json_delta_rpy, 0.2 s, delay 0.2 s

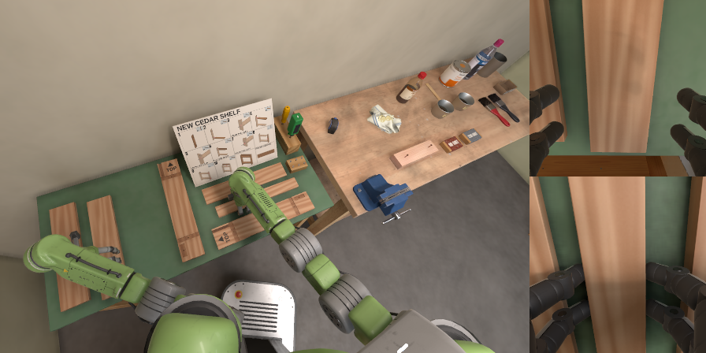R 510 179 14, 0 0 -100, -89 -45 0, 46, tips 18 -33 146, 18 29 146, -18 31 146, -18 -31 146. L 201 633 88, 0 0 -100, 49 -87 0, 101, tips 18 58 146, 18 -58 147, -18 -58 147, -18 58 147. Base. Camera 158 153 1035, 44 -6 -90, 9 -99 11

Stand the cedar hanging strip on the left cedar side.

{"right": {"position": {"x": -0.1, "y": 0.2, "z": 6.1}, "grip": 0.23}}
